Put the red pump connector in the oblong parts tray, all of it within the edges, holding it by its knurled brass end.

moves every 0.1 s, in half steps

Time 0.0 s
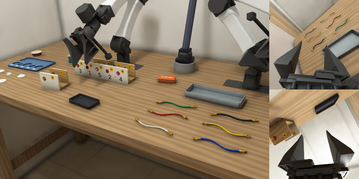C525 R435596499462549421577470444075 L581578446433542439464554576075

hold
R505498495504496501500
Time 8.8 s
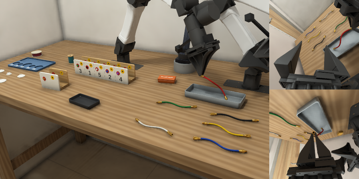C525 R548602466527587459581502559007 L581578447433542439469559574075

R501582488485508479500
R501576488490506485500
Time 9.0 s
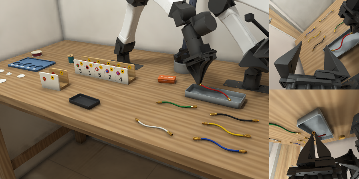C525 R547610467528586458581502559007 L581578447433542439469559574075

R500568492494506490500
R500552492496504493500
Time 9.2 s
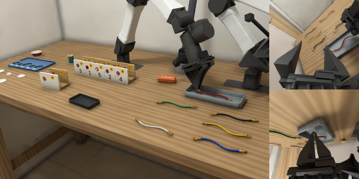C525 R546615468529586458581501558007 L581578447433542439469559574075

R500544492497504495500
R495544497501504498500
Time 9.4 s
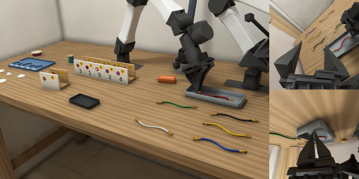C525 R547616467530585456581501558007 L581578447433542439469559574075

R492540500504504499500
hold
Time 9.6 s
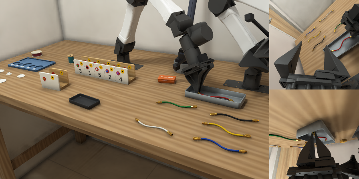C525 R547617467530585456581501558007 L581578447433542439469559574075

hold
R494528500
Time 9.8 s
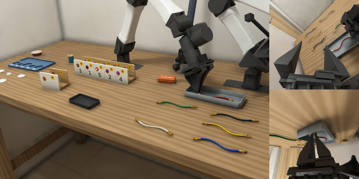C525 R546618467530585456582501558007 L581578447433542439469559574075

hold
hold
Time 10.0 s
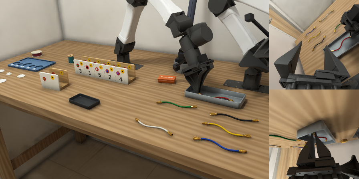C525 R546618467530584456582501558007 L581578447433542439469559574075

R493528504506502502513
hold
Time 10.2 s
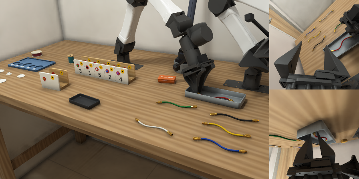C525 R546618467530584456582501558020 L581578447433542439469559574075

hold
hold
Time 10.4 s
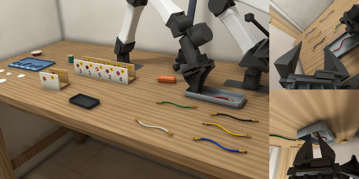C525 R546618467530584456582501558020 L581578447433542439469559574075

R493524502
R496502501504502499500
R499476498501502498506
R498440499
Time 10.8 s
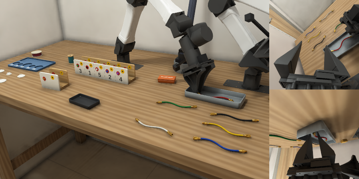C525 R546618467530585456582501558026 L581578447433542439469559574075

R495404503499502496525
R493368511
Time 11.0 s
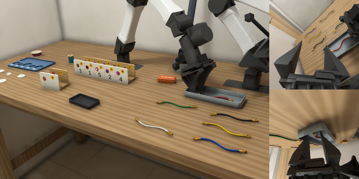C525 R546617468529586457582501558048 L581578447433542439469559574075

R490342520494502492521
R485340533494500492500
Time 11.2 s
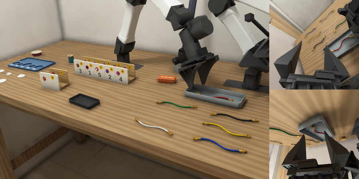C525 R546609468529585457582501558069 L581578447433542439469559574075

R480354544497500495506
R475388547501500498500
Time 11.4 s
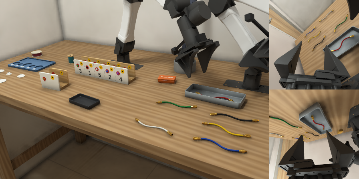C525 R545597469532583454582501558075 L581578447433542439469559574075

R475420547
R481450539
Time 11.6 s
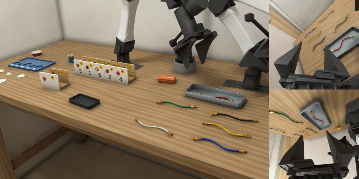C525 R543591471532583453582501557075 L581578447433542439469559574075

hold
hold
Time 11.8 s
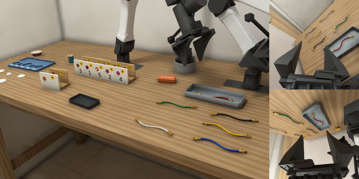C525 R542590473531584455582501558075 L581578447433542439469559574075

hold
hold
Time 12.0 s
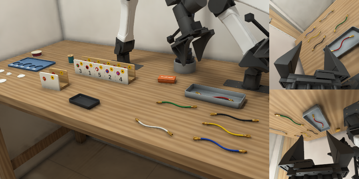C525 R541591474530585456582501558075 L581578447433542439469559574075

R507470506
hold
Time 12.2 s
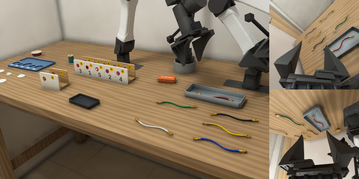C525 R541591474530585457582501558075 L581578447433542439469559574075

hold
hold
